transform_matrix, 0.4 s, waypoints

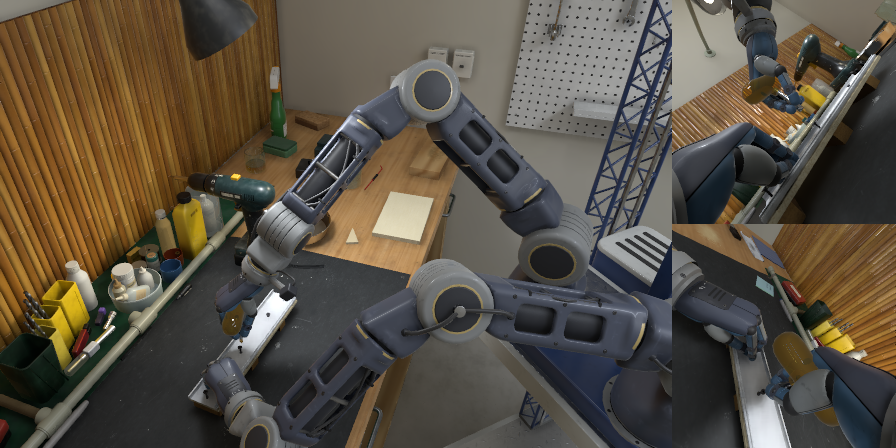R 757 -289 84, -2 9 -100, 97 -24 -5, 0, tips 18 34 102, 18 47 105, 4 37 103, -9 38 101. L 811 -242 34, 15 -66 -74, -15 72 -68, 0, tips 12 -41 102, 18 -44 106, 4 -43 106, -10 -38 102. Camera 866 375 787, -33 -74 -59, -91 42 -1
right matrix: 0.243 0.970 -0.023 0.757 0.966 -0.240 0.094 -0.289 0.086 -0.045 -0.995 0.084; gripper: 0.000; thumb: 0.018 0.034 0.102; index: 0.018 0.047 0.105; middle: 0.004 0.037 0.103; ring: -0.009 0.038 0.101
left matrix: -0.976 -0.155 0.153 0.811 -0.217 0.721 -0.658 -0.242 -0.009 -0.675 -0.738 0.034; gripper: 0.000; thumb: 0.012 -0.041 0.102; index: 0.018 -0.044 0.106; middle: 0.004 -0.043 0.106; ring: -0.010 -0.038 0.102

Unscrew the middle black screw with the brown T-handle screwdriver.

right matrix: 0.806 0.589 0.053 0.760 0.584 -0.807 0.082 -0.288 0.091 -0.035 -0.995 0.086; thumb: 0.016 0.046 0.097; index: 0.016 0.036 0.101; middle: 0.004 0.036 0.102
left matrix: -0.976 -0.162 0.147 0.810 -0.218 0.727 -0.651 -0.243 -0.002 -0.667 -0.745 0.026; thumb: 0.013 -0.041 0.102; index: 0.017 -0.036 0.103; middle: 0.004 -0.040 0.104; ring: -0.011 -0.038 0.102
